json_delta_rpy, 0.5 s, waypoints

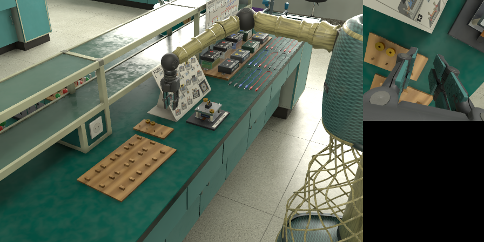R 880 -199 965, 0 0 -100, -96 28 1, 32. Base. Camera 674 1484 1934, 8 -84 -53, -100 -9 0

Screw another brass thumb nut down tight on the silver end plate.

{"arm": {"position": {"x": 63.1, "y": 6.6, "z": -5.1}, "rotation": {"roll": 0.0, "pitch": -0.2, "yaw": 49.8}}}
